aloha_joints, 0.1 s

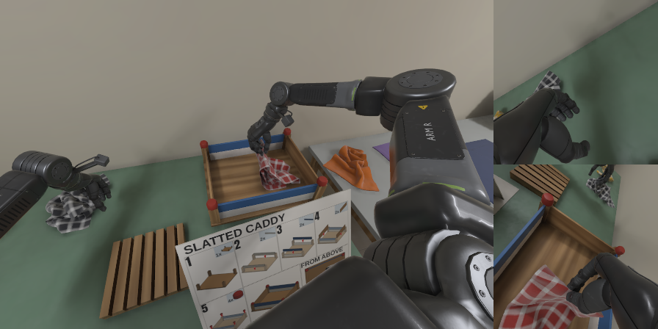R joints 107 55 -122 80 123 -59 -56, 498 -336 171, -8 -21 -97, 36 91 -23, 0, tips 15 37 125, 22 50 126, 9 51 126, -13 47 122, -28 49 109. L joints 68 34 -68 72 58 -75 35, 588 222 109, -26 0 -96, -96 1 26, 50, tips 15 -14 124, 21 -79 125, 4 -79 125, -13 -80 121, -28 -82 109. Torso joints 391. Base. Head -28 45. Camera 65 -39 626, 62 -33 -71, -47 -88 0
[1.195, 0.597, -1.189, 1.260, 1.011, -1.310, 0.611, 0.52, 0.015, -0.014, 0.124, 0.021, -0.079, 0.125, 0.004, -0.079, 0.125, -0.013, -0.080, 0.121, -0.028, -0.082, 0.109, 1.870, 0.957, -2.126, 1.403, 2.148, -1.032, -0.969, 0.00, 0.015, 0.037, 0.125, 0.022, 0.050, 0.126, 0.009, 0.051, 0.126, -0.013, 0.047, 0.122, -0.028, 0.049, 0.109, 0.391, 0.000, 0.000, 0.000, -0.487, 0.786]

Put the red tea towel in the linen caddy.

[1.195, 0.597, -1.189, 1.260, 1.011, -1.310, 0.611, 0.52, 0.015, -0.014, 0.124, 0.021, -0.078, 0.125, 0.004, -0.079, 0.125, -0.013, -0.080, 0.122, -0.028, -0.082, 0.109, 1.847, 0.915, -2.130, 1.399, 2.130, -1.015, -0.941, 0.00, 0.020, 0.074, 0.106, 0.018, 0.028, 0.114, 0.004, 0.040, 0.120, -0.013, 0.047, 0.122, -0.027, 0.049, 0.109, 0.391, 0.000, 0.000, 0.000, -0.486, 0.787]
